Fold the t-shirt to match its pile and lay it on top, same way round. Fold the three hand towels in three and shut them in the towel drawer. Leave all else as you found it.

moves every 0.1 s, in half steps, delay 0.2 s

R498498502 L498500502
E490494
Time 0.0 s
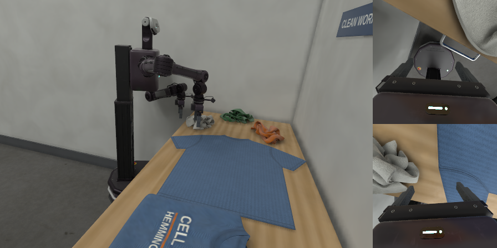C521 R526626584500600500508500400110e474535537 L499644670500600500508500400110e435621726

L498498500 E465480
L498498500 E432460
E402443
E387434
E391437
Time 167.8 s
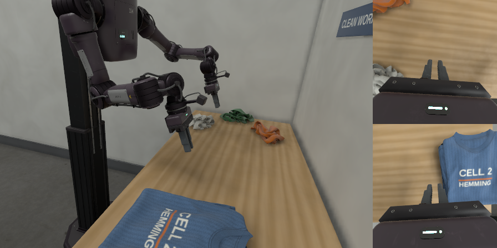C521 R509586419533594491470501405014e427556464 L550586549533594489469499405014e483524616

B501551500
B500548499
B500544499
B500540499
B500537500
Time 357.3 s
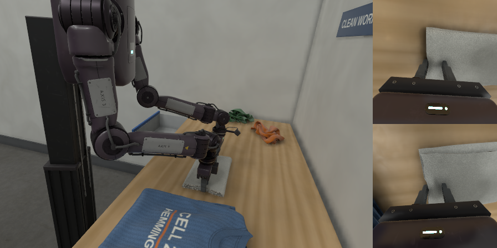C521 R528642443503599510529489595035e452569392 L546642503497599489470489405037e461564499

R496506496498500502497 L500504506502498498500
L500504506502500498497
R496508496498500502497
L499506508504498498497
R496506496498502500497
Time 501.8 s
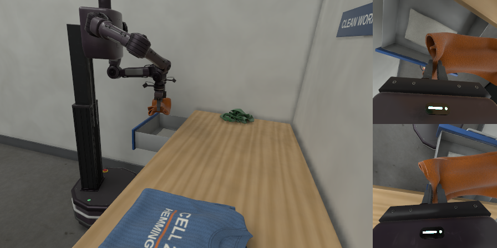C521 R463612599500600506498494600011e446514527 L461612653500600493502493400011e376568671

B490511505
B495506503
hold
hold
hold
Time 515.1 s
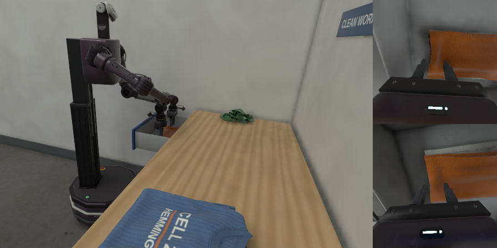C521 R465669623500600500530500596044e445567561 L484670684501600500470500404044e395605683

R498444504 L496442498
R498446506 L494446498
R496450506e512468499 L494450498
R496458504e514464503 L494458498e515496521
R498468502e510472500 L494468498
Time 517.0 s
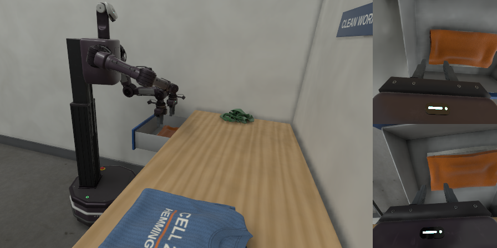C521 R464649625500600500529500596044e449554558 L483648683500600500470500404044e397605693

R498456500e500460502 L498456500e506460498
R498446500e502454500 L498446500e508458502
R498452500e502458500 L498452500e506458500
R498458500e500462502 L498458498e504458496
R498458498e500460502 L498458498e504458496
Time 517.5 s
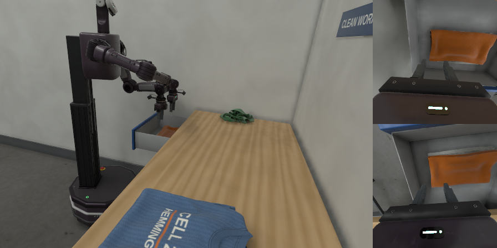C521 R464638625500600500529500596044e450545558 L483638683500600500470500404044e397596694

R498460500e500460502 L498460500e504458496
R498460500e500460502 L498460500e504458496
R498456500e500458502 L498456500e506458496
R498456500e500458502 L498456500e506458498
R498460500e500460502 L498458500e504458496
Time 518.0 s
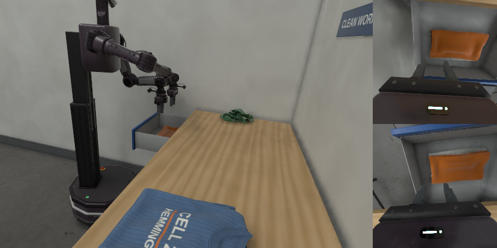C521 R464627625500600500529500596044e449533558 L483627683500600500471500404044e397584694

R498460498e500460502 L498460500e504458494
R498458498e500460502 L498458498e504458496
R498458500e500460502 L498458500e506458496
R498462500e500460502 L498460500e504458496
R498470500e500464504 L498468500e502460492
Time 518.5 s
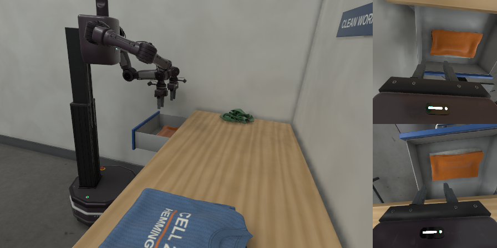C521 R465615625500600500529500596044e449522557 L483615683500600500471500404044e397573694

R498480500e500476504 L496480500e502470490
hold
hold
hold
hold
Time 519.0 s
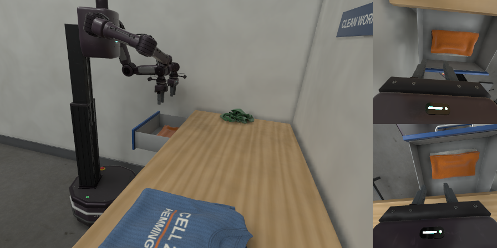C521 R465609625500600500530500596044e449514558 L482608683500600500471500404044e396565693

hold
L498498500
B503496501
B508490503
B513483505
B518478507
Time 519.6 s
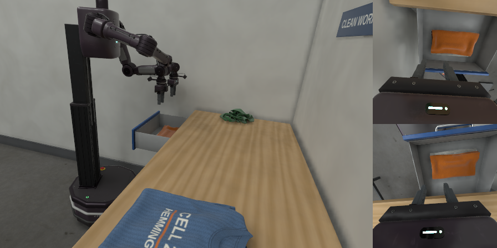C521 R465609625500600500529500596044e450514557 L483609683500600500471500404044e397565693

B523472509
B527467510
B530462512
B533458513
B536455515
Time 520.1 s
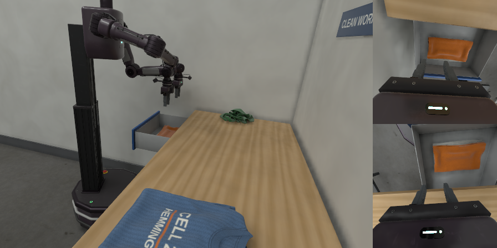C521 R477609615500600500527500596044e463514547 L493609674500600500473500404044e407565681

B539452515
B542449516
B543448517
B544447517
B544446517
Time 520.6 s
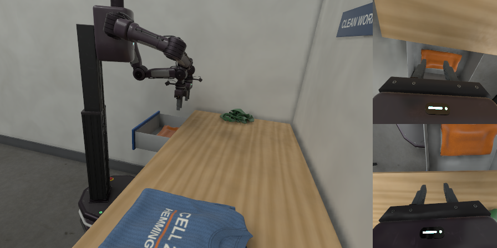C521 R499609597500600500521500598044e490514529 L512609657500600500479500402044e426565659

B543446517
B542447517
B541449516
B539452515
B537455514
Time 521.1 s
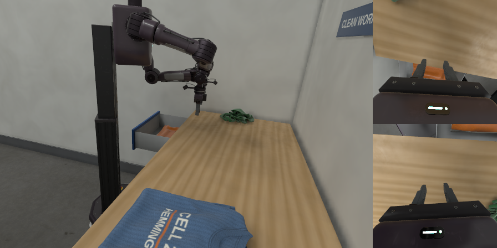C521 R528609578500600500514500599044e523514510 L537609639500600500485500401044e450565636

B534458514
B531462512
B526467510
B522473509
B518478507
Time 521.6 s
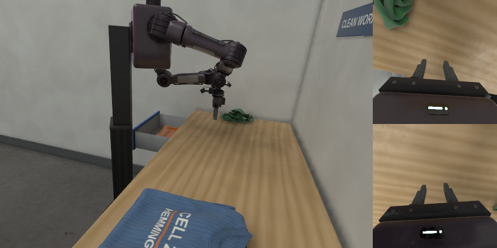C521 R552609564500600500509500600044e551514496 L557609625500600500491500400044e471565618

B513484505
B508490503
B504495502
hold
R496498501
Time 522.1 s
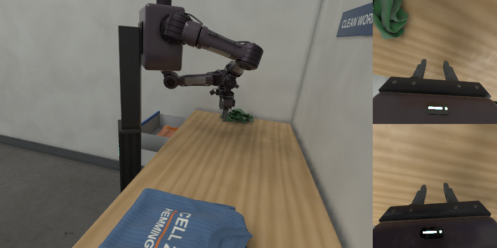C521 R563609558500600500507500600044e563514490 L567609620500600500493500400044e480565610

hold
hold
hold
hold
hold
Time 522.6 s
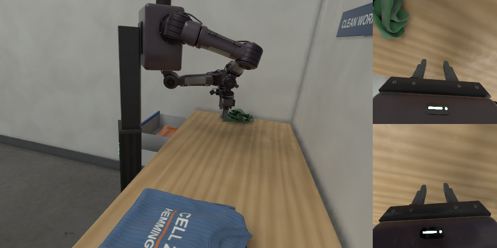C521 R563609559500600500507500600044e564514490 L567608620500600500493500400044e481565610

hold
L504504501502494494492
L511510505505488489500
L515516506507482483500
L519518507508478479500
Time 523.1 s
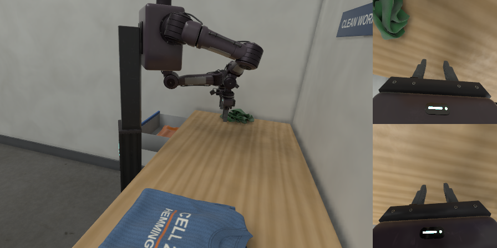C521 R563609558500600500507500600044e564514490 L568609620502600501495501400044e481565609

L519518507510476480492
L521518508510476480500
L521520508510476478500
L519518507510478478500
L518518509510478480500
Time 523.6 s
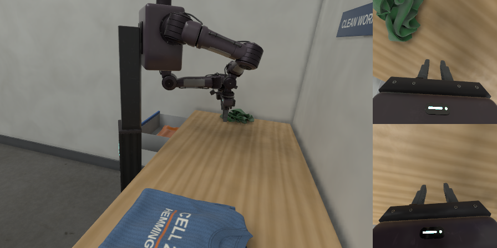C521 R563609558500600500507500600044e564514490 L573614622518598511516508402028e479566602

L520518510508476479500
L520516510509476477500
L518516509510476478500e494500486
L518518509510478478500e494502505
L518516511510478478500e500500506
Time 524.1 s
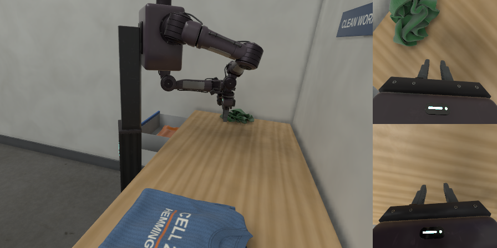C521 R563609558500600500507500600044e564514490 L579620625533591525540510409028e477566591

L518516511508478479500e506498500
L518516511508476479500e512498501
L518516509510476478500e517498507
L518516511510478478500e522496504
L514514510507480481500e524494503
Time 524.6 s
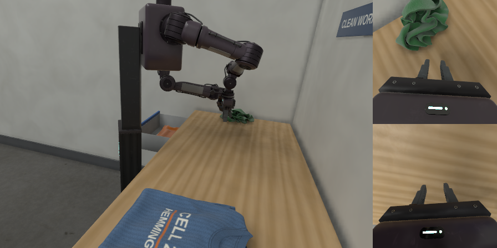C521 R563609558500600500507500600044e564514490 L585625628543581541561507421028e477566592

L512512508507480483500e527492508
L510510507506484485500e528492510
L507508506505488489500e523494507
hold
hold
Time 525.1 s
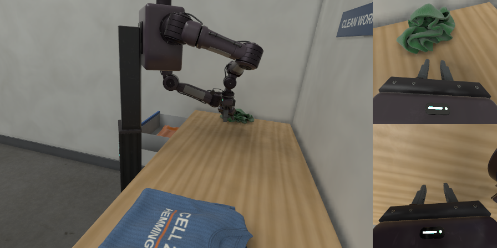C521 R563609558500600500507500600044e564514490 L590629631547569555576501435028e482565593

hold
hold
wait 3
R498498499
Re502506501 L498496501e504508501
Re502510501 Le501518502
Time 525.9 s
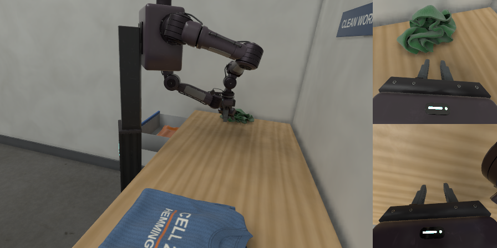C521 R563609558500600500507500600044e564514490 L590630631547567557577500437028e483565594

Re502512499 Le499524502
R498496499e504512499 Le502526501
R498496499e504516499 Le502530501
Re504518499 L498498499e501534502
Re504520499 Le501536502
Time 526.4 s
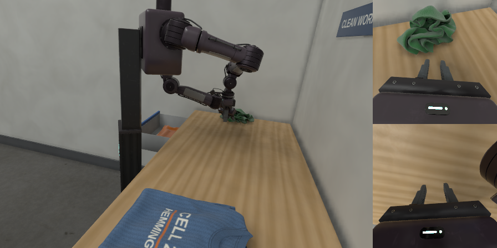C521 R563609558500600500507500600044e564517489 L590630631547567557577500437028e482570594

Re504520499 Le503538503
Re504522499 Le503540503
Re504522499 Le505540504
Re502522499 Le508538502
Re504518501 Le508538502
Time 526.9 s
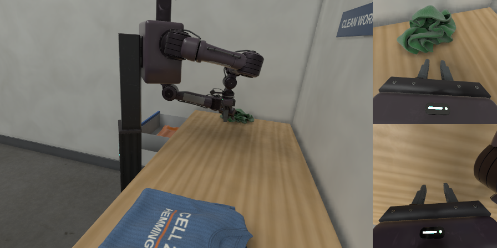C521 R563608558500600500507500600044e565522488 L590630631547567557577500436028e481581594

Re504510501 Le510538503
Re504504501 Le512538503
Re503504503 Le512538503
R498500499e501504502 Le512534503
Re501502502 Le512530501
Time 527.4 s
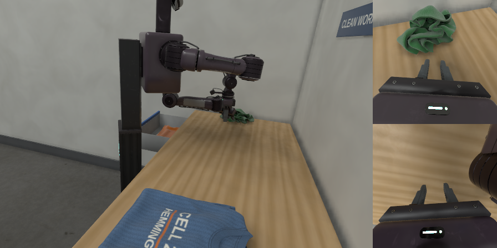C521 R563608558500600500507500600044e566526487 L590630631547567557577500437028e482592595

Re499502502 Le512524501
Re499504502 L498500499e510520501
R498500499e499504502 Le510516501
L498500499
hold
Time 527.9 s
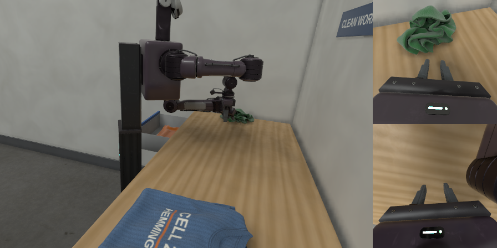C521 R563608558500600500507500600044e567527487 L590630631547567557577500437028e484600596

Re499502502 Le504504501
hold
hold
hold
hold
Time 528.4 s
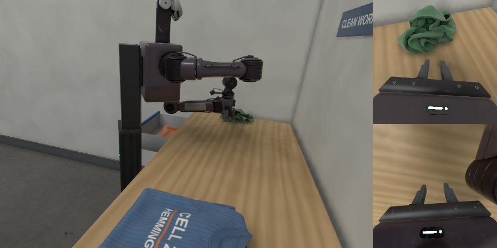C521 R563609558500600500507500600044e566527487 L590630631547567557577500437028e484602596

R502502494507506498506e497490480 L502500501504504507492
R508504488514512494500 L508502502510508515500
R516504480521516492500 L512502501515510521500
R519506476526518489500 L515504500518514526500
R520506475527520487500 L514504502518514530500
R519506478526520489500 L513504504518514530500
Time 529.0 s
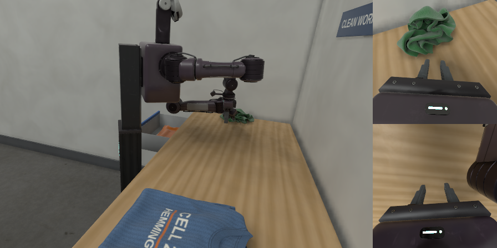C521 R565609556504599509514490598050e565527478 L592630632543568560573512433025e489601597

R516506480526520489500 L513504506518516530500
R516504482526520489500 L511504505516516530500
R515502484526520489500 L509502505517514528500
R512504487527520487500 L507502506519514528500
R509504490529520487500 L504502507518514530500
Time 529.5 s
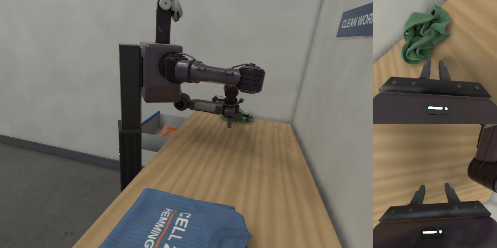C521 R571611550519593532530464588050e558533455 L596632633532568566555544429020e501595598

R507502492528522489500 L504502507517514528500
R504502495526522497500 L502502507514512523500
R500502500526520503500 L498504508509510519500
R498502501526518510500 L498504508506506516500
R496502501527518516500 L498504508503504511500
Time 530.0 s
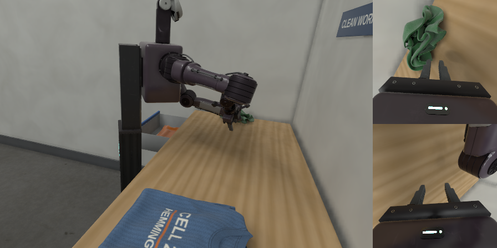C521 R574612547535580549542440568050e546539439 L598633634524563574531567433020e509589597

R496502501528518518500 L498502506501504511500
R496502501528518518500e475502480 L496502507501504511500
R496502501528518518500 L496502505502504509500
R496502501528518518500 L496504505504504509500
R496504501529518517500 L498504506503504511500
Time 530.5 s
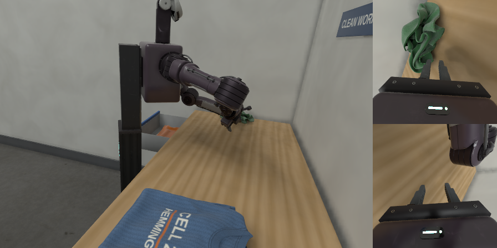C521 R574613547534571562562434542050e537541432 L598634636519563575519573434020e512586596

R498502501529518517500 L498502506501504511500
R498502501526518518500 L496502507501504511500
R498500501526518518500 L496502507503504511500
R496500501528518518500 L498502508503504511500
R496502501528518518500 L496502505501504511500
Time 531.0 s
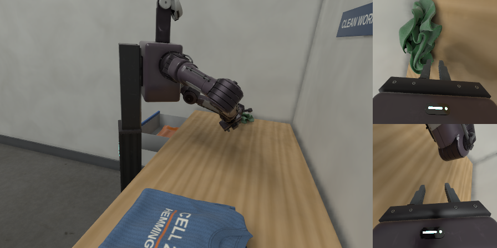C521 R574614547534559573578439512050e532542428 L598636637515563576509576435020e514583596

R498502501526518518500 L494502505502506509500
R497500503526518518500 L496502505502506509500
R497500503529518517500 L496502507503504511500
R498500501529518517500 L496502507503504511500
R498500499526518518500e508512509 L494502505501504511500
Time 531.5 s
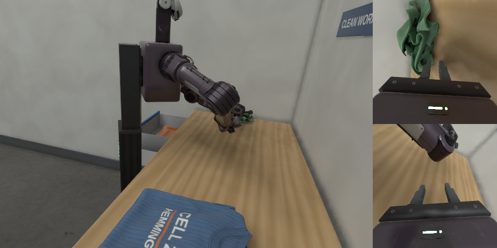C521 R574615547539545580588455484050e530545428 L598637639512563577498577437020e516581596

R498500501526518518500 L494500505501504511500
R499498504528518518500 L496500505504504509500e510488501
R498500501528518518500 L494502507504504509500
R498500499525518515500 L491502508501504511500
R498500501523516515500 L494500505502504509500e506492502
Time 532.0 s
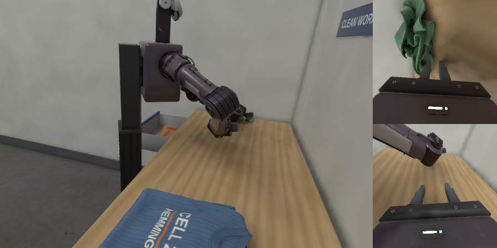C521 R574615547546531583589478459050e530549429 L598638640509562578487578439020e518579595

R500500500518512511500 L495500503502502507500
R498500501512510508500 L495498503501502504500
R498498501507506504500 L496498501
hold
hold
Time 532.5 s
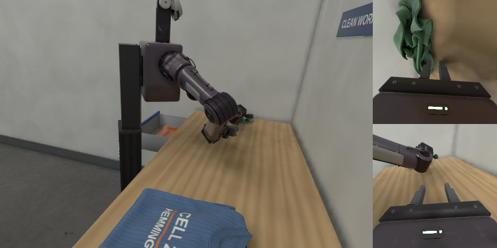C521 R574616547554521581583499445050e531555431 L598639641506561579479578441020e519577595

hold
hold
hold
R496498505 L495498503
L493498502
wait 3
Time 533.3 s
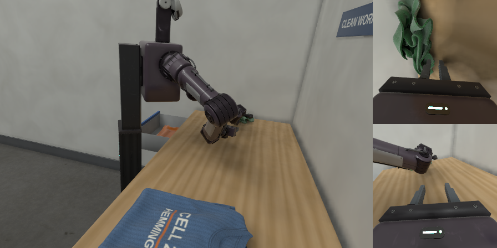C521 R574615547555521581583500444050e531555432 L597639641506561579479578441020e519578596

L497498503
L498500508499500502500
L499500512
L499500512
L497500512
L497498512
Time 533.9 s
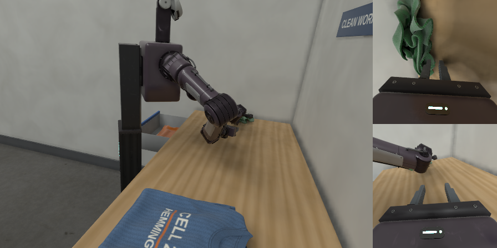C521 R574615547555521581583500444050e531555432 L598639643506562579478578441020e519577596

L497498512
L496498513
L496498513
L497498512
L497498512
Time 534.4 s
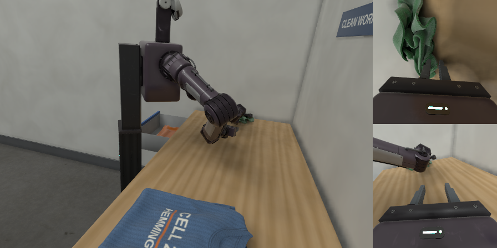C521 R574615547555521581583500444050e531555432 L598639646506561579478578441020e519578598

L497498510
L496498507
hold
hold
hold
